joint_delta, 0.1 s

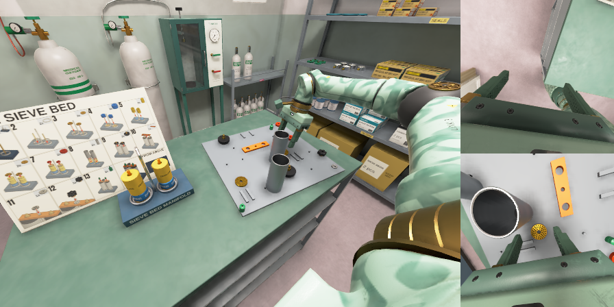R joints 120 74 -119 74 -98 96 -112, 485 -530 77, 4 22 -98, 98 -19 0, 64. L joints 156 74 -127 110 154 -127 78, 409 406 232, 0 0 -100, 0 -100 0, 110. Torso joints 275. Base. Head -34 40. Camera 162 -48 459, 63 -43 -65, -56 -83 0

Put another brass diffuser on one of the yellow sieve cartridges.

R474499496503512461516500 L501500500500500499500500 B500500500 E501500
